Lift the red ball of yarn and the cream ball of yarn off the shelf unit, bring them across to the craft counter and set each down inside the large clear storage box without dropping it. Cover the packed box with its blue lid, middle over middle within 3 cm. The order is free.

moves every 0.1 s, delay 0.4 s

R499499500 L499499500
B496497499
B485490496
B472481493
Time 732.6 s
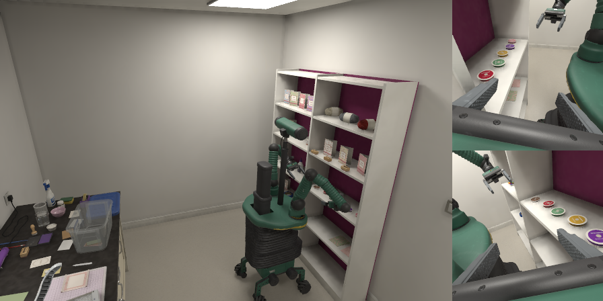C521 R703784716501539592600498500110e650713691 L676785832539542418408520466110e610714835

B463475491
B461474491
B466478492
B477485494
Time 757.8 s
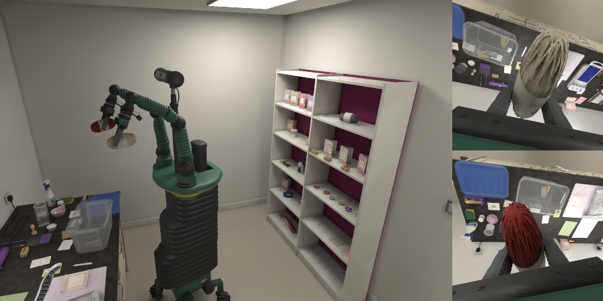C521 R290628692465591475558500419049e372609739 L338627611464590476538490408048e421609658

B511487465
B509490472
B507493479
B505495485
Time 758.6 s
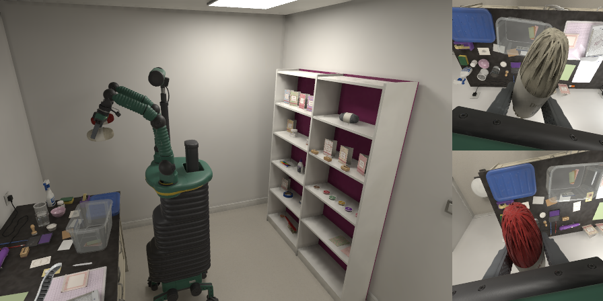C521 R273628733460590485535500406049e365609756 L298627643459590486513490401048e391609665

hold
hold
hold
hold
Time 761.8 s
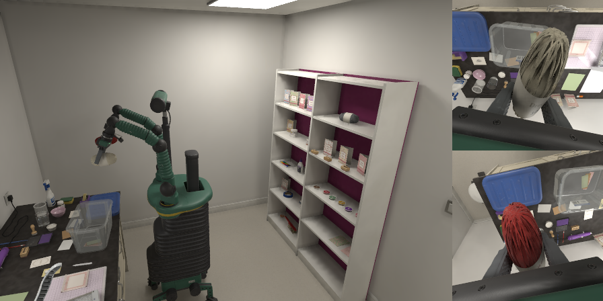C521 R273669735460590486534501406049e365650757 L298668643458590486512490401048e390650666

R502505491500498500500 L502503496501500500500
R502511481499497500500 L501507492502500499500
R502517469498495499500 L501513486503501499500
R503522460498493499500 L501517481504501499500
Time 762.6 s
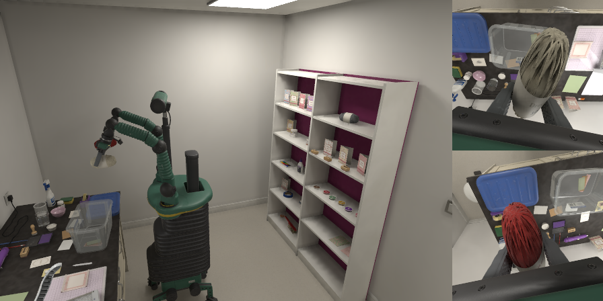C521 R273674727461591483538499408049e366650755 L297672640459591489511493401048e390650665

R502527454497492500500 L501524477505502498500
R502528453497492499500 L500523477505501498500
R503527453497492499500 L501524476505501498500
R503527453497492499500 L501524475505501498500
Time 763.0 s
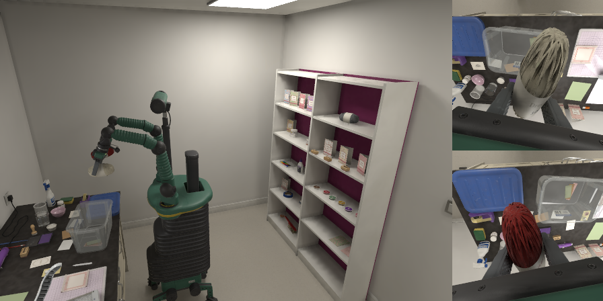C521 R274686708465591476548496413049e362651759 L297682630461592497509500400048e389651661

R503527454497492500500 L501524475505501498500
R503527455497492499500 L501523476505501498500
R504526455497492499500 L501523476505501498500
R503526455497492499500 L501523477505501498500
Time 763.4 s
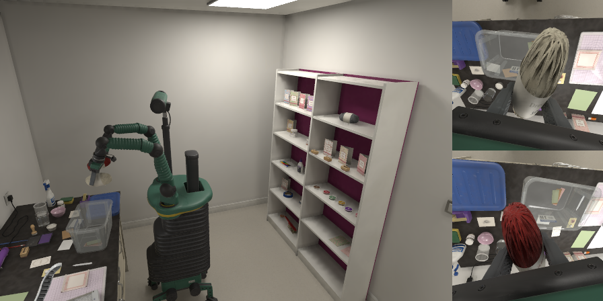C521 R274698688470590469558492419049e348654764 L296693620465593505507508401048e386652653

R502527455497492499500 L501523477505501498500
R503527455497492499500 L501524477505501498500
R503527455497492500500e474525473 L500524477505501498500
R502527456497492500500 L501523477504502498500
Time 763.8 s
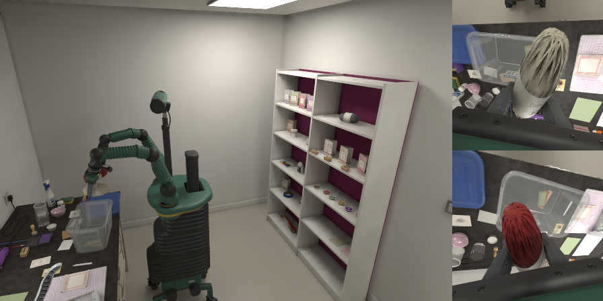C521 R274711668476590463567488427049e335659758 L296704609468594513505516401048e382656642

R502527456497492499500 L501522477504501498500
R502526457497492499500 L501522479505501499500
R502526458497493500500 L501520482504501499500
R502524462497494500500 L501516485503501499500
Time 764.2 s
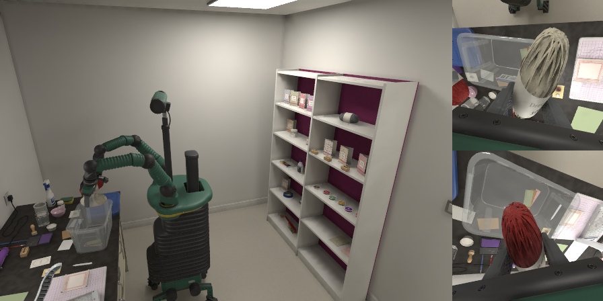C521 R275723649482589458575485436049e323668747 L296715598471593521504523403048e378662630

R502518471497495500500 L501510489502500499500
R501511482498496500500 L501506494501500499500
R501504493 L501502499
L501499502500500500500
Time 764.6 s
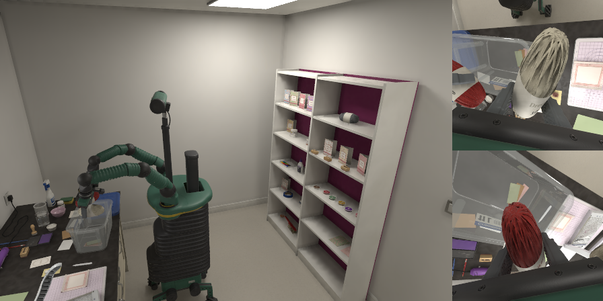C521 R275735629489588453582481446049e316681732 L295726588474592528503530405048e373671620

L502497503
hold
hold
hold
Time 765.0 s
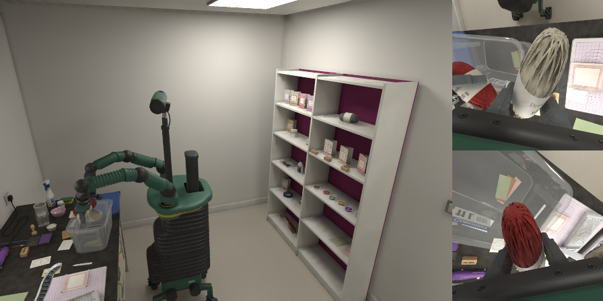C521 R276742619492587451585480451049e315689724 L295730584475592531503532405048e370676616

L500498502
R500498502 L500497503
hold
hold
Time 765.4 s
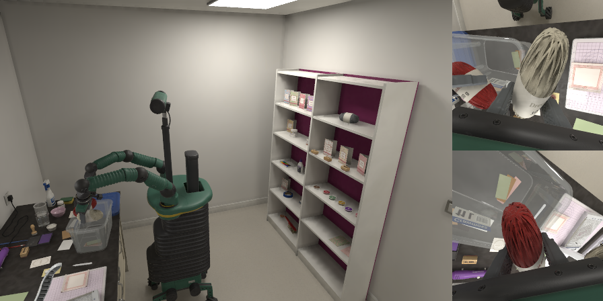C521 R276741620492587451585480451049e315689724 L295729584475592531503533405048e370676616

hold
R501508502500499499500
R501520503501498499500
R501534503502497499500
R500543503503497498500
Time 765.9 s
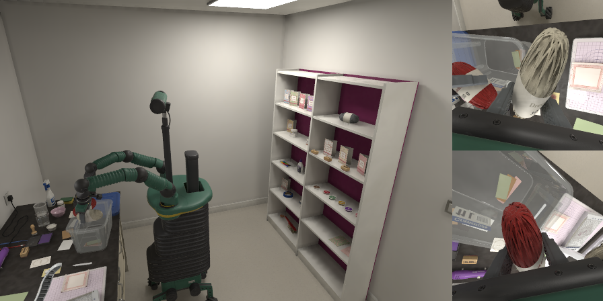C521 R275741620492587451585480451049e315689724 L295729584475592531503533405048e370676616

R500550503503497497500
R500551502502496498500e489531492
R501551502502496498500
R501550502503497498500
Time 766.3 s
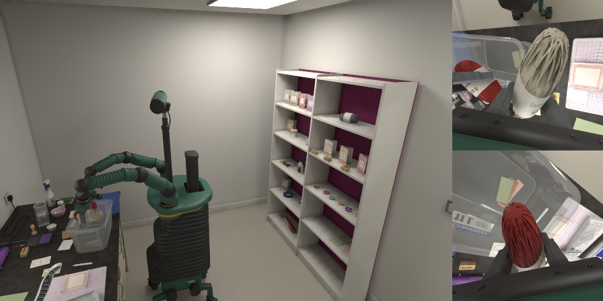C521 R275750620495588452586479453049e313692724 L295729584475592531503533405048e370676616

R501549501502497499500
R502545499502498499500
R502536499501499500500
R503527499
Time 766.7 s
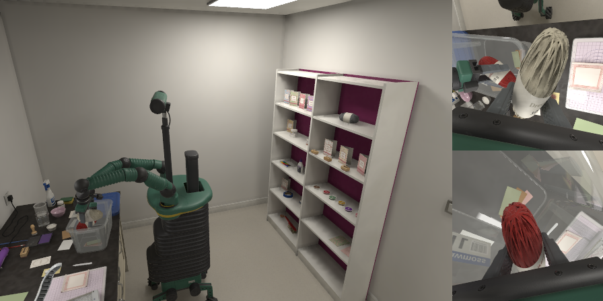C521 R275775620502590456588477457049e309707719 L295729584475592531503533405048e370676616

R502519499
R502514500500500500500
R501507500
hold
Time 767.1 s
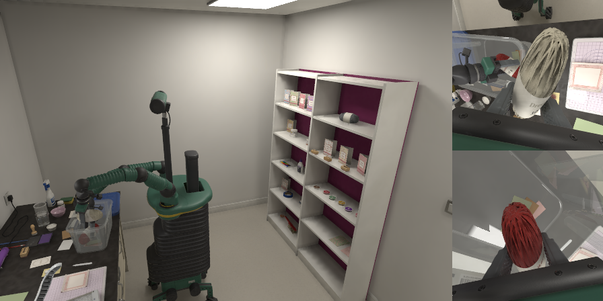C521 R275793619504591459588477459049e309716716 L295729584475592531503533405048e370676616

R501499502
hold
R501499502500500500537
hold
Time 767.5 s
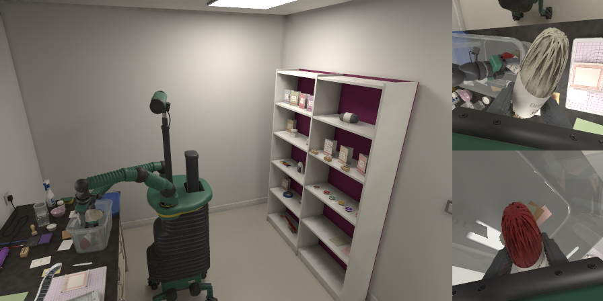C521 R275800618504591459588477459049e310721714 L295729584475592531503533405048e370676616

hold
hold
hold
hold
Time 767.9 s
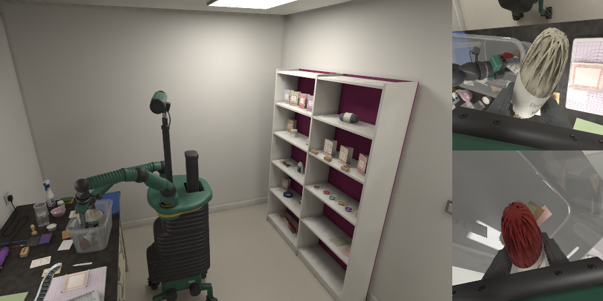C521 R275800618504591459588477459057e310721714 L295729584475592531503533405048e370676616

R501496503 L501499503
R501490507500499501500 L497504510500501500500
R500483513500497501500 L492510518500502499500
R500474519500496501500 L487517529
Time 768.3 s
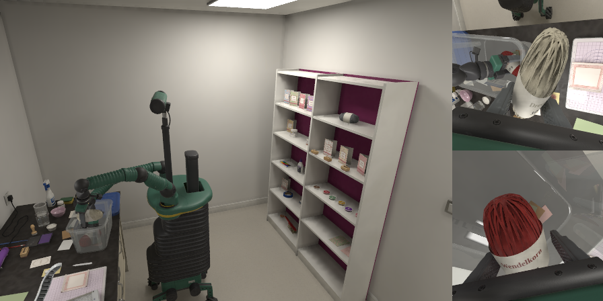C521 R275800618504591459588477459086e310721714 L295729584475592531503533405048e370676616

R500466526501495502500e490474524 L483522537500502499500
R500459532501494503500 L481525541500502499500
R499455536500494503500 L481526541500502499500
R499455540500493504500 L481527541500502499500
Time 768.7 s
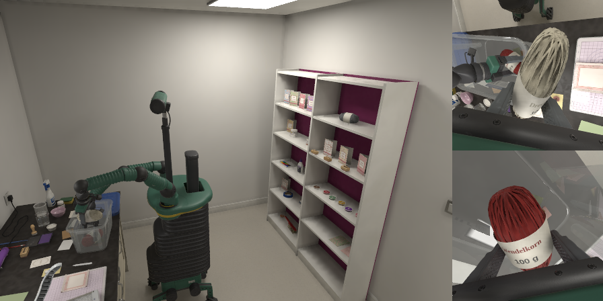C521 R275795621504591459590479461086e308717717 L292733589477592532501533406048e369675617

R498457542501492504500 L481528541500502499500
R498459543501492504500 L481529540500503500500
R498461545501493504500 L482530539500503500500e485509502
R498465549501493504500 L483530539e483510502
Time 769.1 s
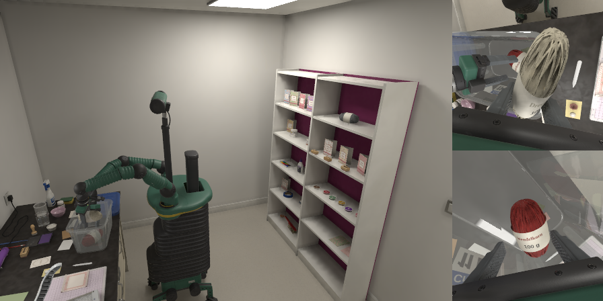C521 R274779634503591459594483469086e305702730 L284745606479592532499533406048e367672622

R498469551501492504500 L483531539500502499500e481511504
R497474554500492505500e508484545 L485532539e479512505
R496480556500492504500 L486534538499502500500
R496488558501492503500 L487535537499502500500
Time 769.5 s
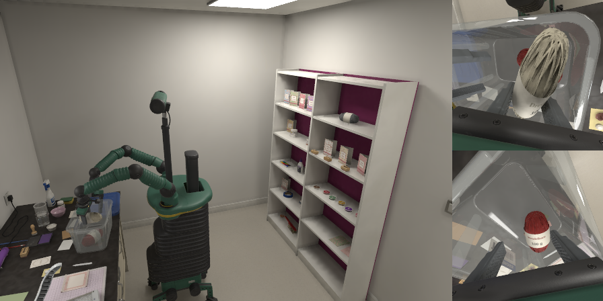C521 R273762653500592461597491479086e306687748 L276759623482592533496533406048e361674624

R496494558501492503500 L487536535500502500500
R496501558501492503500 L488537533500502501500
R496505558501493503500e510505542 L489536529500502501500
R496509558501493503500 L492530522500501501500
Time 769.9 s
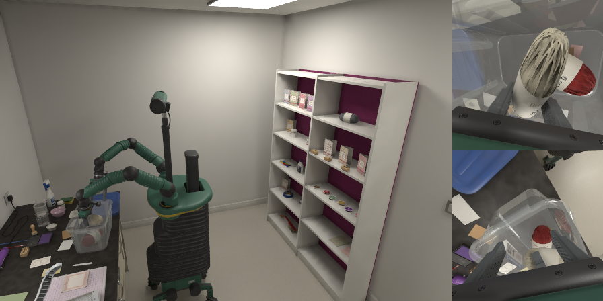C521 R272753676498592461599498490086e311678768 L269774639484593534493533406048e353679626

R496513558501493502500 L495523516500501501500
R496515556501493502500 L497517511500501501500
R497517555501493502500 L498512507500501501500
R496519554502494503500 L499506504
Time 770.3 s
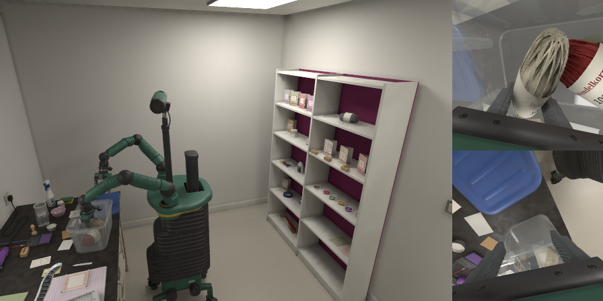C521 R270754700497592462600503501086e318677786 L264790652485593534491533406048e343687629

R496520553502494503500e511518530
R497520553501494502500
R497521553501494502500
R497522552502494502500
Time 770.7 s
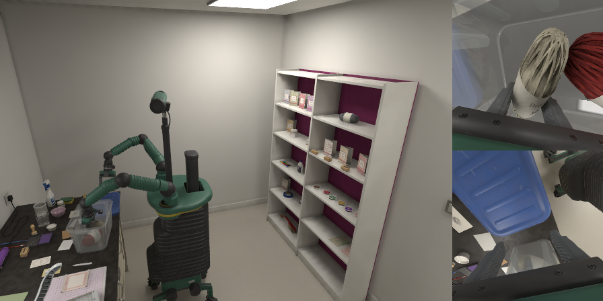C521 R268762725498593462599507511086e324681802 L262798657484592535489533406048e339692631

R497523551502494502500
R497521549501494503500
R497519545501495503500
R498515534502496502500e505516511
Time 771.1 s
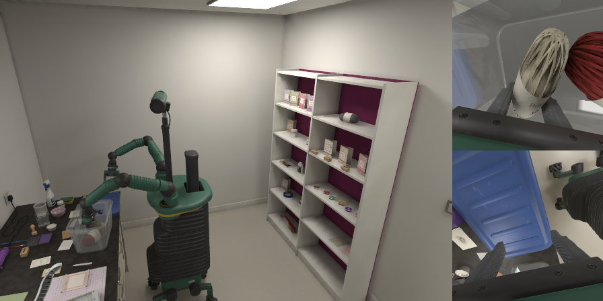C521 R267771747498593463597510520086e330689815 L262798657484592535489533406048e339692631

R499510522
R500504510501499501500
hold
hold
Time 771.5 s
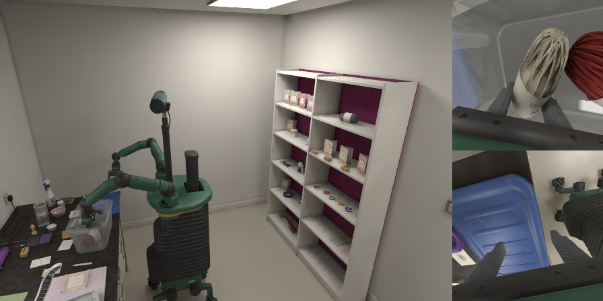C521 R265781768498593464595513528086e336697824 L262798657484592535489533406048e339692631

L502498499
hold
hold
L502498499
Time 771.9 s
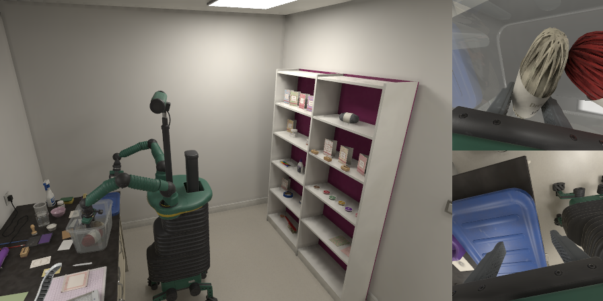C521 R265783772497594465594514530086e337700826 L262798657484592535489533406048e339692631

R502498498 L502498498
hold
R501498498
L501499499
hold
R502498500500500500460 L501499499500500500538
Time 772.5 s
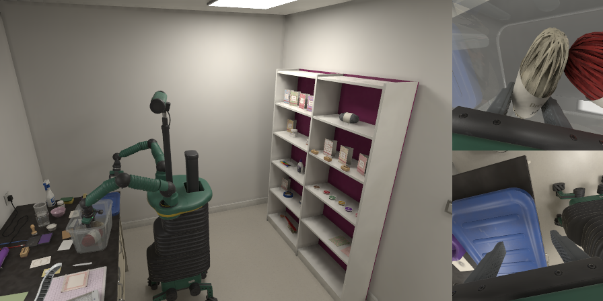C521 R265783772497594465594514530086e337700826 L262798657484592535489533406048e339692630

R502498500500500500460 L502498500
R501498499500500500460 L502498500
R501498499500500500472
hold
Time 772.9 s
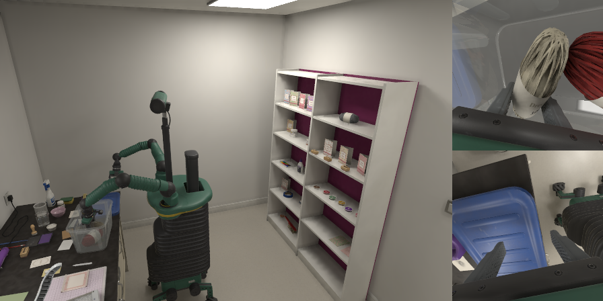C521 R265783771497594465594514530086e337699825 L262798656484592535489533406048e339692630

hold
L502495499500501501500
L502487497499503502500
L503477496498505503500
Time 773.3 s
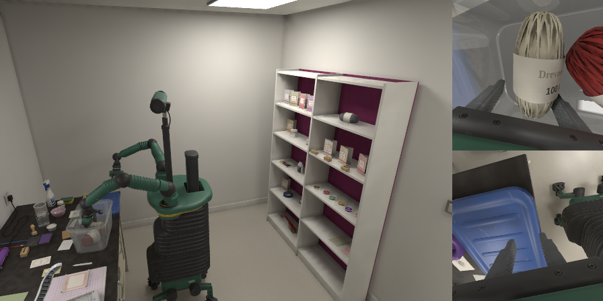C521 R265783771497594465594514530038e337700825 L262798657484593535489533406086e339692630

L503466496497507503500
L504456499497509504500
L507449504497512505500
L509445510496514506500
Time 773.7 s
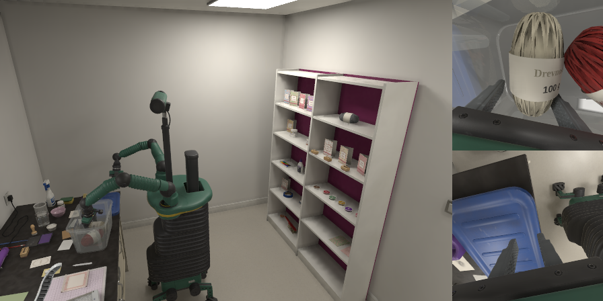C521 R265783771498594465594514530038e337700825 L262795656483593534486532406086e341689630

L510445517496515506500
L510449526496516506500
L510456534496517507500
L510465542496518507500
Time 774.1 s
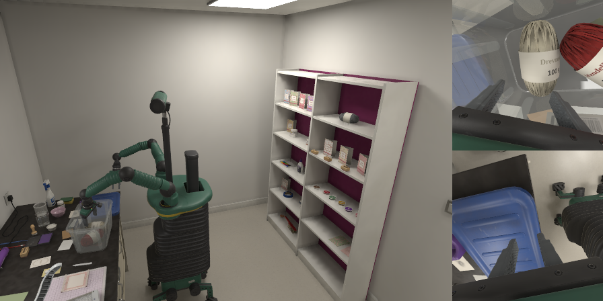C521 R265783771498594465594514530038e337700825 L263779656482593532472527408086e347681632

L510476549495518507500
L510487553495518508500
L510500554495518508500
L510513552495517507500e492500513
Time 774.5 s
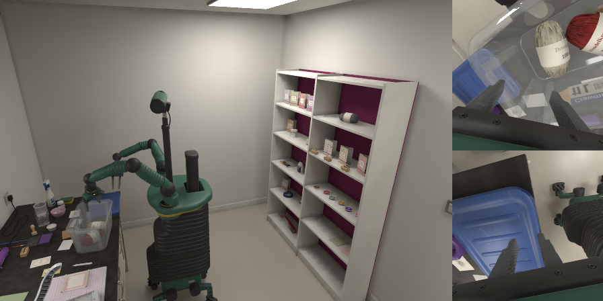C521 R265783771498594465594514530038e337700825 L268756669480593530446515417086e357667641

L510525547495516505500
L510533542496515505500
L510539538497513504500
R501501499 L510543534497512504500
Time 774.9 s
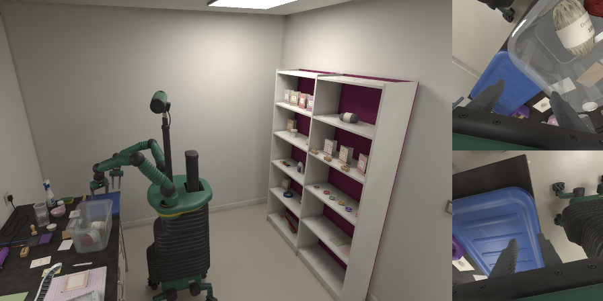C521 R265783772497594465594514530038e337700825 L271752689477593529427503432086e358664647

R502508499 L510545531497511503500
R502515499 L509545529498510503500
R501520500 L508544526498509503500
R501520499 L507539521498508502500
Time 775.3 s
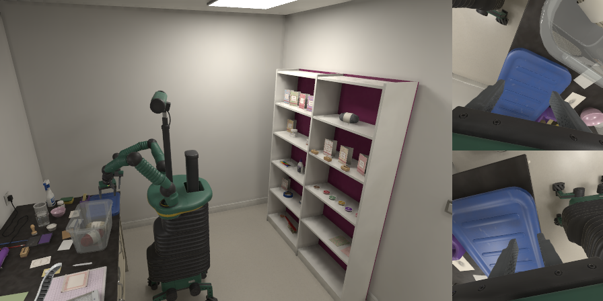C521 R265783771497594465594514530038e337699825 L275766708477593528414494450086e351667653

R501518499 L505529515498505501500
R502512499 L504517509499503501500
R502505499 L503506503
L502500499
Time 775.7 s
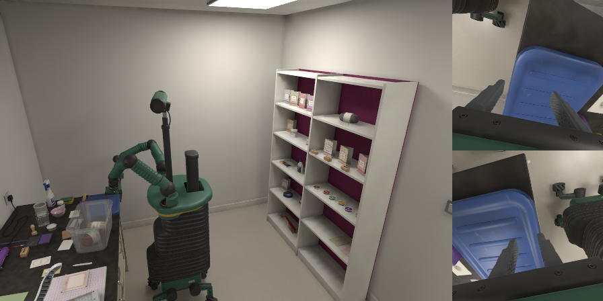C521 R265789771498594465594514530038e335702826 L279786721478593528407488465086e342674662

L501498498500500501500
hold
R501498500
hold
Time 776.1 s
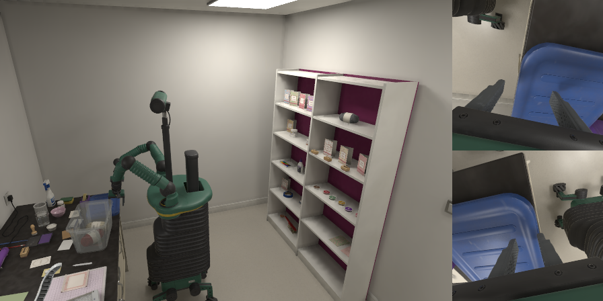C521 R265795771498594465594514530038e334705826 L280795726479594527405487470086e338678667

L501498499500500500460
R502500500 L502500500500500500460
R503502501500499500500 L503502500500499500460
R504503502 L503503500500499500469
R504503502 L503503501
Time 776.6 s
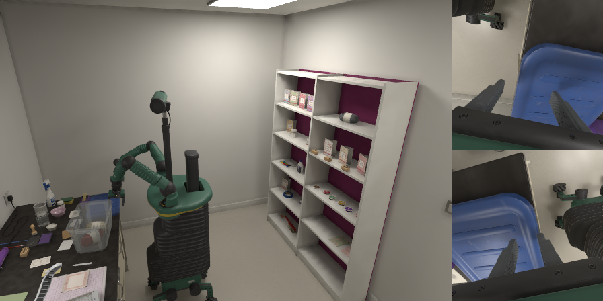C521 R265795771497594465594514530038e334705826 L280795726478594527406486470086e338678667

R503503501 L503504501500499500500
R502503500 L503504500
R502504499e498507501 L502504499
R501504499e498508501 L501504499
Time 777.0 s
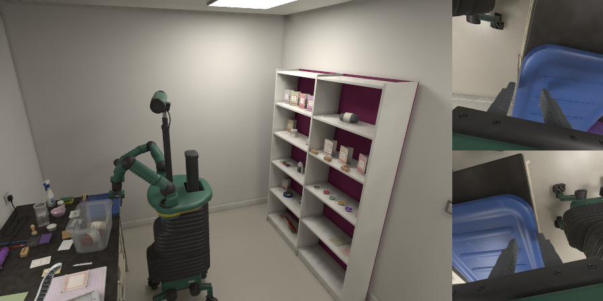C521 R266797772498594465594514531038e334705826 L281796726478594527406486469040e338678668

R501504499 L501505500
R501504499 L501505500
R501504499 L501504499
R501498499 L501498499
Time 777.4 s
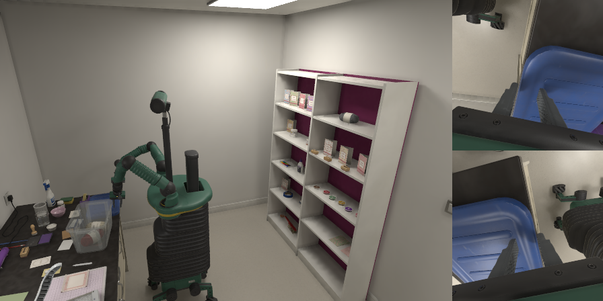C521 R266799773498594465594514531038e334707827 L281799726478594527406487469038e337679669

hold
hold
hold
R502498500
